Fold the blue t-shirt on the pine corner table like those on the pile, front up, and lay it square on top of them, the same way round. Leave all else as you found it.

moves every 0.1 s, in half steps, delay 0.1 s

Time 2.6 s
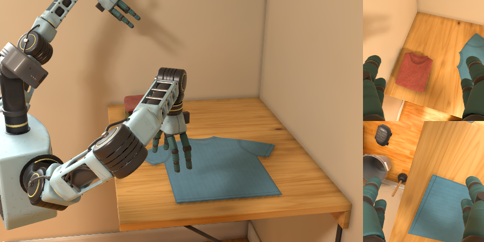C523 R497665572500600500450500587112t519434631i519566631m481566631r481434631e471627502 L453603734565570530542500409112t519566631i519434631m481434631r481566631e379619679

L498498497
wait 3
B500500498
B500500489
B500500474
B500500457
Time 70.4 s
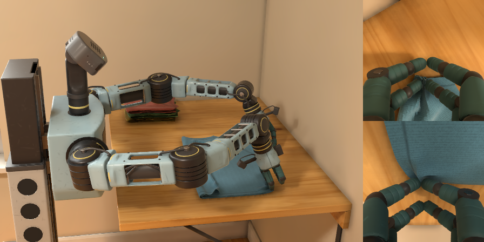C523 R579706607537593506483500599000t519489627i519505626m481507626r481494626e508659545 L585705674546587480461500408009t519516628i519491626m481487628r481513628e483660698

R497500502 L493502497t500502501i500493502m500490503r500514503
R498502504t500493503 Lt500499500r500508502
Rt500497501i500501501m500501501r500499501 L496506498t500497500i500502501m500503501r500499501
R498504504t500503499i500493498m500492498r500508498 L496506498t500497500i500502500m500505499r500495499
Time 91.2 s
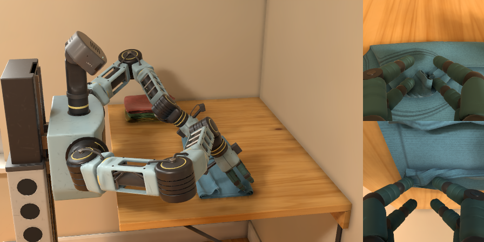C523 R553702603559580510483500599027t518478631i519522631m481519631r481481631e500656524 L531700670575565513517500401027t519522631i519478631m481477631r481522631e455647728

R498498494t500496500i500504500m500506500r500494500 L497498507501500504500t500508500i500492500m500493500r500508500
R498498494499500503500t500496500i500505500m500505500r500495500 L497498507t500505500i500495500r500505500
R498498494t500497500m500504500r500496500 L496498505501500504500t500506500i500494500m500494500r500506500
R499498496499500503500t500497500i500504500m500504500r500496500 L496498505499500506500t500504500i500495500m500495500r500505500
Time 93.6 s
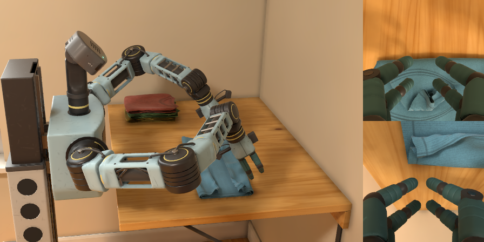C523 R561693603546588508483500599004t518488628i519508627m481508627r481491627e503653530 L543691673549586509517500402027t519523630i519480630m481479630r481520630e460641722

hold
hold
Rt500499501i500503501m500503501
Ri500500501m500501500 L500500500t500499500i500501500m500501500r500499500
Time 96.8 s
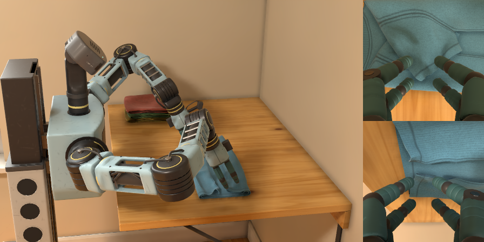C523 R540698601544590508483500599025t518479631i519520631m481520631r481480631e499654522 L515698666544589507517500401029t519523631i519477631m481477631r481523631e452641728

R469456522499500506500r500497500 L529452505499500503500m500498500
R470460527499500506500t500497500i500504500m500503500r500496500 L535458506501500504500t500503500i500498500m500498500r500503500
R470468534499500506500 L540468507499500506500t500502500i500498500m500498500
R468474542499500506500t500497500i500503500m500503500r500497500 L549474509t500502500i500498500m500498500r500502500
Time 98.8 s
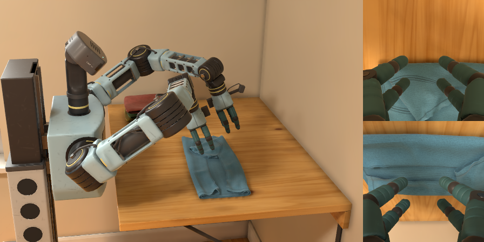C523 R523684631536593506483500599042t518471631i519529631m481529631r481471631e495626552 L548684672535593506517500401041t519528631i519471631m481472631r481528631e467639714

B500525500
B500538500
L496502512 B501543500
B501538500
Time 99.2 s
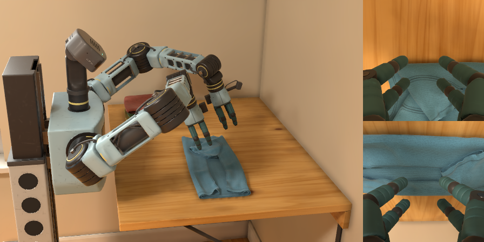C523 R521684642536593506483500599042t518471631i519529631m481529631r481471631e493626561 L546684683535593506517500401041t519528631i519471631m481472631r481528631e465639723

B500524500
hold
hold
hold
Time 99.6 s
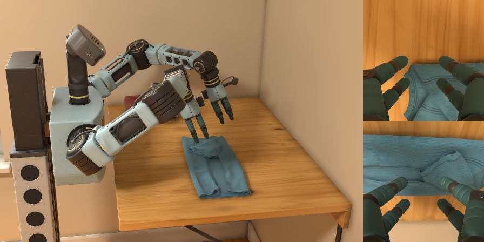C523 R519684651536593506483500599042t518471631i519529631m481529631r481471631e492626572 L544684692535593506517500401041t519528631i519471631m481472631r481528631e463639734

hold
hold
hold
hold
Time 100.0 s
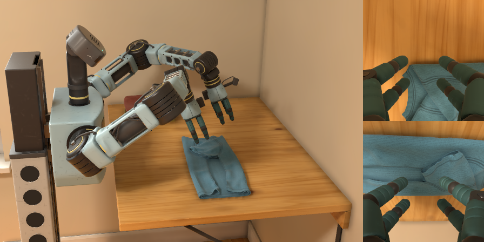C523 R519684651536593506483500599042t518471631i519529631m481529631r481471631e492626572 L544685692535593506517500401041t519528631i519471631m481472631r481528631e463639734

hold
hold
hold
R496500512 L499502498t500501500m500499500r500501500
R492500524t500499500m500501500r500499500e494490530 L499504498i500499500
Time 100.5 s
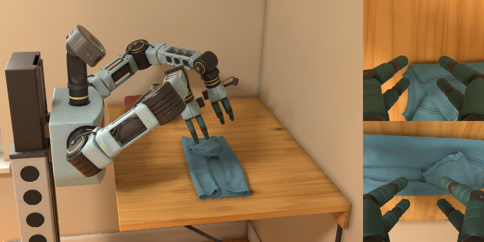C523 R519684651536593506483500599042t518471631i519529631m481529631r481471631e492626572 L544684692535593506517500401041t519528631i519471631m481472631r481528631e463639734

R489500538e491486544 L499508498
R487500546499500503500i500501500e488486551 L500510500t500501500m500499500r500501500
R487502554r500499500e491494556 L500510500
R488504558m500501500r500499500e492498560 L502512499t500501500i500499500m500499500r500501500
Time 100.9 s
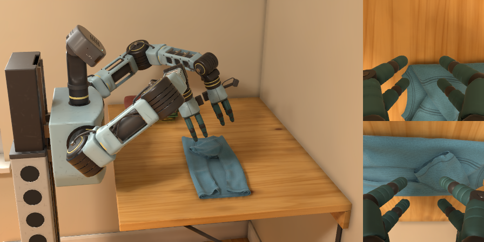C523 R518685658535594506483500599043t518470631i519529631m481529631r481471631e490624580 L544686692535593506517500401042t519529631i519471631m481471631r481529631e464639734

R486504559 L501512497498500501500
R487506561t500499500i500501500m500501500r500499500 L501514497t500501500m500499500r500501500
R486508559 L501514497
R487510561m500501500r500499500 L501514497i500499500m500499500r500501500
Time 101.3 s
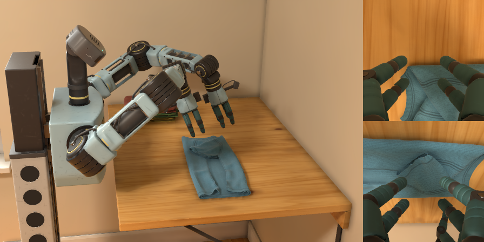C523 R516686668534594505483501599044t518470631i519530631m481530631r481470631e489624591 L545689692535594506517500401044t519530631i519470631m481470631r481530631e464640734

R488512558 L501514497
R488514555 L501512497501500502500t500501500m500499500r500501500
R490520550 L501510497
R491524544t500499500i500501500m500501500r500499500 L501510497
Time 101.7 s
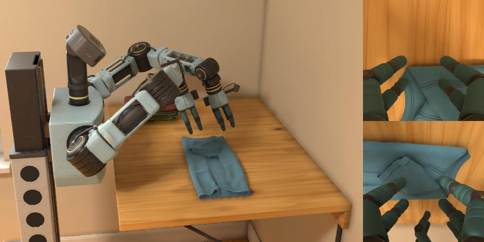C523 R515688678534594505483501599045t518470631i519530631m481530631r481470631e488627599 L545691692534594506517500401045t519530631i519470631m481470631r481530631e465641734

R494526538 L501510497
R494524530 L499508498
R496516519 L499504498
hold
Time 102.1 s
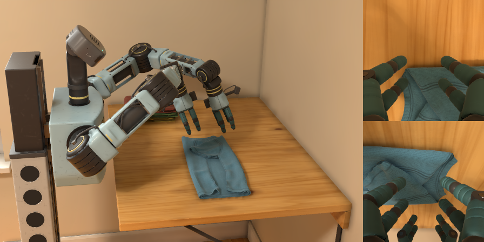C523 R513692685534594505483500599046t518469631i519531631m481531631r481469631e487630606 L546693692534594506517500401045t519531631i519470631m481469631r481531631e465642733

hold
hold
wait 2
R498498497e497496502
Re496496501 L499500496
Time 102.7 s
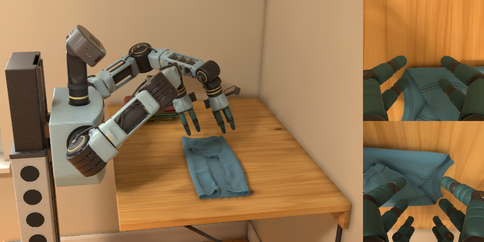C523 R513693686534594506483500599046t518469631i519531631m481531631r481469631e486631608 L546693692534594506517500401045t519531631i519470631m481469631r481531631e465642733

hold
hold
hold
hold
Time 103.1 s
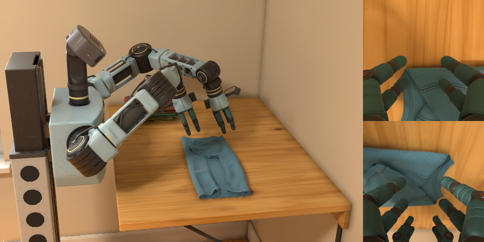C523 R513693686534594506483500599046t518469631i519531631m481531631r481469631e486630608 L546693691534594506517500401045t519531631i519470631m481469631r481531631e465642733

R499506498499500503500i500501500 L498504497i500499500m500499500r500501500
R501516497499500506500t500499500i500502500m500501500r500499500 L498514494t500501500i500498500m500498500r500502500
R504530495498500508500 L499528491
R506538494498500508500t500498500m500502500r500498500 L499536491t500502500i500498500
R504542495498500508500 L499540491
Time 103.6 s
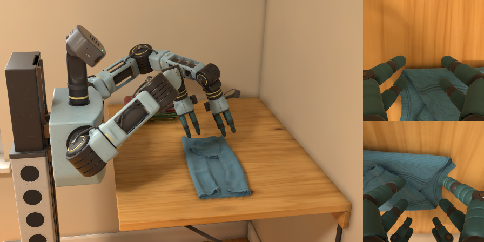C523 R514696686531595505483500599048t518468631i519532631m481532631r481468631e487632608 L546697690534594506517500401047t519532631i519468631m481468631r481532631e466643733

R502538496500500507500 L497538492
R499532496 L497532492
R499526496 L497524495
R498520497 L498518497
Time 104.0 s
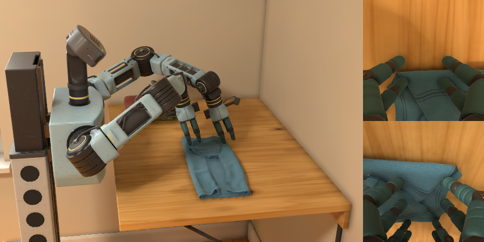C523 R514704686527596505483500599050t518467631i519533631m481533631r481467631e489636608 L546703689534594506517500401049t519533631i519467631m481468631r481532631e467646733

R499514498t500501500i500499500m500499500r500501500 L499514498t500499500i500501500m500501500r500499500
R498508497t500508499i500488498m500488498r500512498 L499508498t500495499i500508499m500508499r500492499
R499504496t500516497i500476494m500476494r500524494 L499504496t500496500i500503500m500503500r500497500
R500502493t500527491i500461484m500461484r500538484 Lt500490498i500515497m500516497r500484497
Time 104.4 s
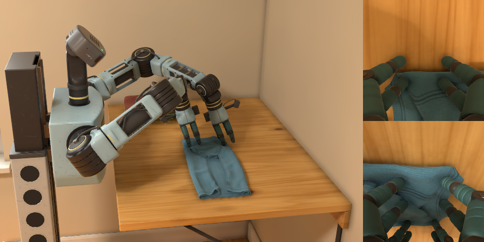C523 R514705685527596505483500599042t518470631i519528631m481528631r481472630e489636609 L546705689534594506517500401044t519530631i519470631m481471631r481530630e467646733

Rt500527490i500463482m500464482r500536482 L501502494t500498501i500501501m500501501r500498501
R501500494t500516495i500480491m500480491r500520492 L501502494t500493499i500511498m500512498r500489498
R498498494t500508499i500492498m500492498r500509499 L500500493t500501501i500498501m500498501r500502501
R500498493t500504500i500498501m500498501r500502501 Li500498501m500497501r500503502
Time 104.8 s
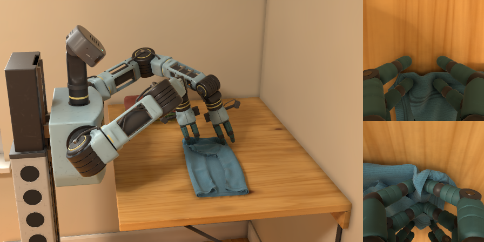C523 R514706685527596505483500599002t518487626i519505624m481505624r481495624e490636608 L546705688534594506517500401030t519524630i519478630m481478630r481522629e468646733

R500500493t500496503i500509505m500508505r500491505 L498502494t500501501i500498501m500498501r500503502
R500500493t500490503i500516505m500516505r500483505 L500502493t500496499i500506499m500506499r500497500
R500500493t500491503i500516505m500514505r500485505 L500502493t500496500i500502500m500502500r500499501
R500500493t501492503i500514504 L500502493t500491497i500513496m500514496r500489497
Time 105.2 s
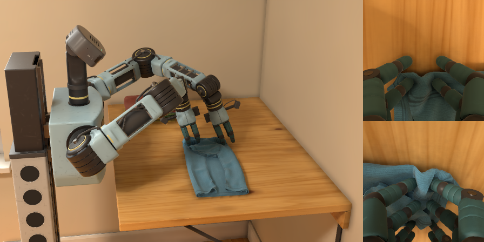C523 R514706684527596505483500599016t518483629i519515629m481515629r481485629e490636607 L546705688534594506517500401028t519523631i519479630m481478631r481520630e468646732

R500500493t501496502i500503502m500502501r500498501 L500502493t500497501i500501501m500501501r500500502
Rt500505499i500489497m500489497r500511497 Lt500493498i500512497m500513496r500490497
R500502493t500513495i500475491m500477491r500523491 L501502494t500500502i500498502m500499502r500501502
Rt500523489i500464480m500465481r500535481 L501502494t500494498i500509497m500510497r500491498
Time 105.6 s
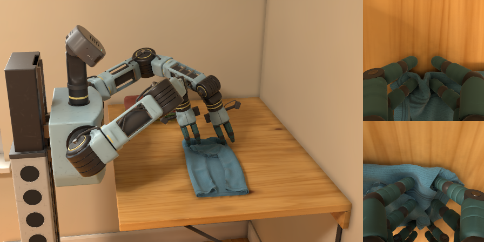C523 R515706683527596505483500599019t519482630i519517630m481516630r481484630e490635606 L546705687534594506517500401014t519517630i519486629m481485630r481515629e469646732

R500502493t500525487i500464476m500465476r500535477 L500502493t500500501i500497502m500499501r500501502
R500500493t500519491i500474484m500473483r500527483 Lt500494498i500509497m500510497r500492498
Rt500520490i500472481m500471480r500529480 L500502493t500499501i500498502m500500501r500505502
R501500494t500522488i500470478m500468477r500532477 Lt500494498i500510497m500512496r500490497
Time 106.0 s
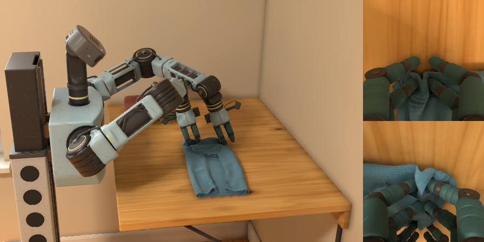C523 R515706682527596505483500599002t518489628i519507627m481507627r481493627e490635606 L546705686534594506517500401008t519513630i519490629m481486630r481513629e469646731

R500500493t500523487i500469477m500467475r500532476 L500502493t500499502i500498503m500498501r500504502
R500500493i500468476r500533475e497494499 L500502493t500494498i500509496m500513495r500490496
R500500493m500466474 L500502493t500500502i500497503m500498501r500504502
R500500493t500524486 L500502493t500497499i500506498m500510497r500493498
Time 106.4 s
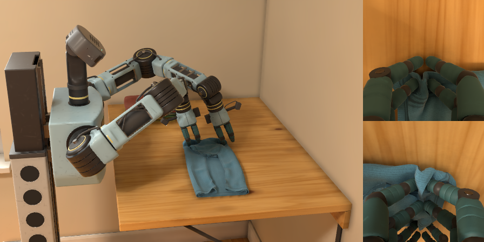C523 R515706681527596505483500599001t518489628i519506627m481506627r481495627e490635605 L546705685534594506517500401000t519509629i519494629m481487630r481511629e469646731

R500500493 L500502493t500490495i500517492m500522490r500481492
R500500493 Lt500497501i500502502m500499501r500499502
R500500493 L500502493t500499502m500497501r500505502
Li500501502
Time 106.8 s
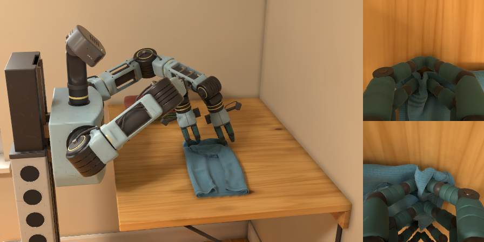C523 R515706681527596505483500599001t518489628i519506627m481505627r481495626e490634604 L547705684534594506517500401000t519508630i519495630m481486631r481510630e470646730

Lt500495500i500504500
Lt500494500i500506500
Lt500493499
Lt500493497i500510496m500508498r500495499
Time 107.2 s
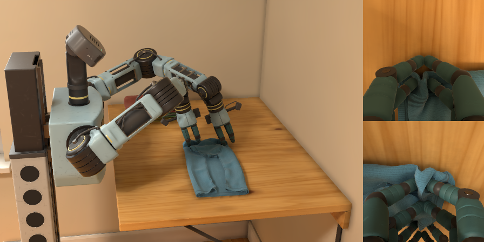C523 R515706680527596505483500599001t518489628i519506627m481505627r481495626e490634604 L547705684534594506517500401000t519507633i519494633m481484631r481512630e470646730

Lt500481489i500527483m500526488r500478490
Lt500472480i500541466m500539474r500464476
Lt500468476i500544458m500542467r500461469
Lt500469477i500544459m500541468r500463471
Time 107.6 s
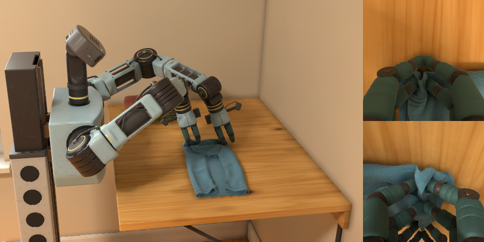C523 R515706680527596505483500599001t518489628i519506627m481505627r481495626e490634604 L547705684534594506517500401000t519504631i519495633m481488630r481508629e470646730

Lt500470478
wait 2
R501494497 L501496497
R501484494 L501486494
R502474492 L502474492
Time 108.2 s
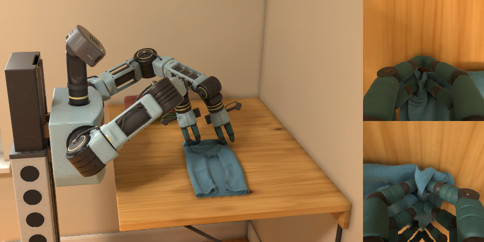C523 R515705680527596505483500599001t518489628i519506627m481505627r481495626e490634604 L547705684533594506517500401000t519504631i519495633m481489630r481507628e470646730

R500464488 L501464490
R499458484 L500458486
R500454481 L499456484
R499454477 L501454480
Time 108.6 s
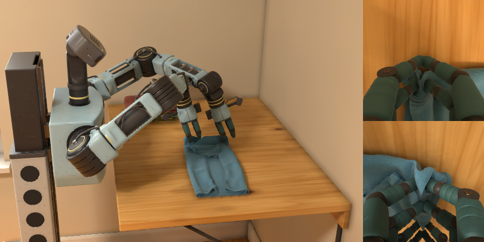C523 R516699678527596505483500599001t518489628i519506627m481505627r481495626e490631602 L547699682534594506517500401000t519504631i519495633m481489630r481507628e470644729

R501454473 L504450476e505478475
R501454468 L504452469
R501456466 L504456466
R502460463 L505460463
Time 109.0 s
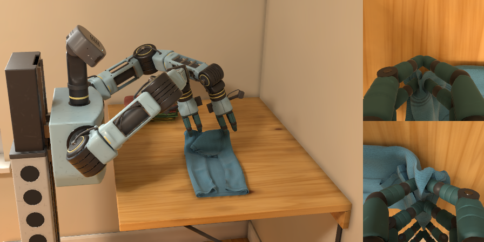C523 R516692674527596505483500599001t518489628i519506627m481505627r481495626e489628597 L548691678534594506517500401000t519504631i519495633m481489630r481507628e471641725

R504464462 L505466463
R503470460 L504470462
R503474460 L503474460
R502478463 L504478462
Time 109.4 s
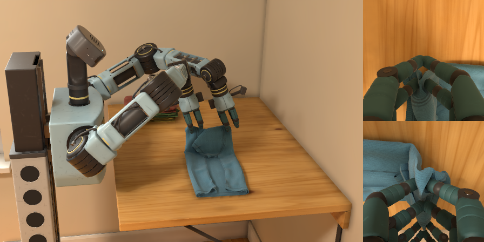C523 R517685667527596505483500599001t518489628i519506627m481505627r481495626e489624589 L549685671533594506517500401000t519504631i519495633m481489630r481507628e473638718

R501482466 L504482466
R501488473 L502488475
hold
hold
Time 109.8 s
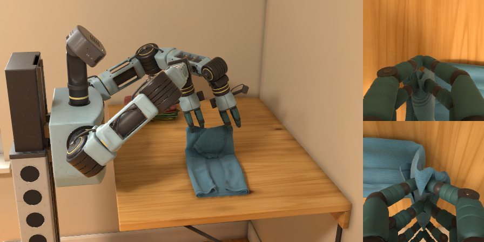C523 R517683662527596505483500599001t518489628i519506627m481505627r481495626e489623584 L549683667533594506517500401000t519504631i519495633m481489630r481507628e474637714

hold
hold
hold
hold
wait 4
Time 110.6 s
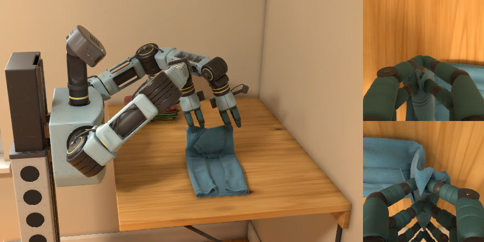C523 R517683662527596505483500599001t518489628i519506627m481505627r481495626e489623584 L550683666534594506517500401000t519504631i519495633m481489630r481507628e474637714

B500494500
B500481500
B500465501
B500453501
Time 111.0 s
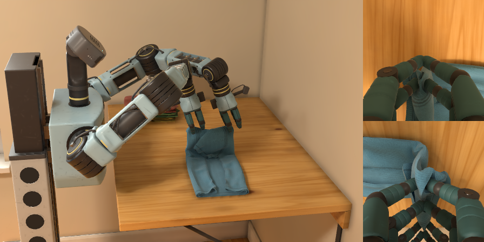C523 R519683655527596504483501599001t518489628i519506627m481505627r481495626e490623576 L551683660534594505517500402000t519504631i519495633m481489630r481507628e475637706

B500448500
B500450500
B500458500
B500472501
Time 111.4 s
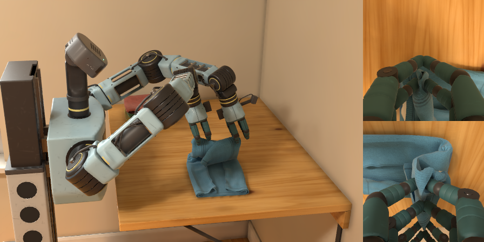C523 R523683633527596505483499599001t518489628i519506627m481505627r481495626e494623556 L555683638534594506517501402000t519504631i519495633m481489630r481507628e479637686

hold
hold
B500500500
hold
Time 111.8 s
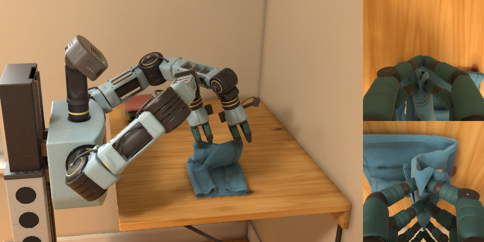C523 R523683632527596505483500598001t518489628i519506627m481505627r481495626e495623554 L555683637534594506518500402000t519504631i519495633m481489630r481507628e479637684

hold
hold
hold
R497500499 L497500499
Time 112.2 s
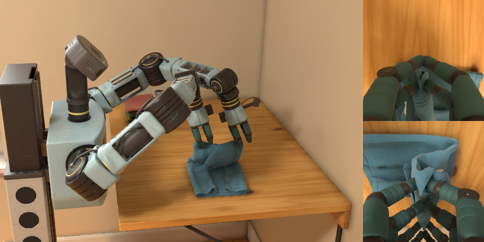C523 R523683631527596505483500599001t518489628i519506627m481505627r481495626e495623553 L555683636534594506517500402000t519504631i519495633m481489630r481507628e480637683

R497502492 L497502492
R498506482 L498506482
R496510476499500498500 L498510475
R496514472 L497514471
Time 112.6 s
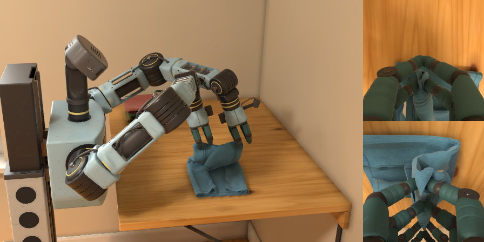C523 R523684629527596505483500598001t518489628i519506627m481505627r481495626e495623552 L555683634534594506517500402000t519504631i519495633m481489630r481507628e480637683

R495518467 L496518469
R497522466 L497520466
R496524464499500498500 L497524466
R495526467 L497526466
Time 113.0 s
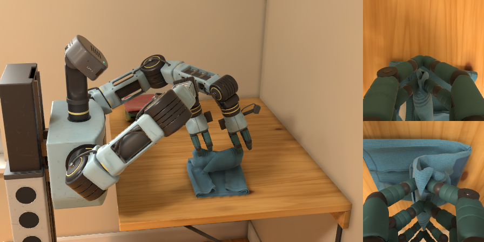C523 R523687624528596505483500599001t518489628i519506627m481505627r481495626e495623547 L555687629534594506518500402000t519504631i519495633m481489630r481507628e481638679

R494528468501500497500 L495528467497502499500
R494532468 L495528470
R496532472501500497500e492492481 L496532472
R495532474e481480493 L495532474500500500500
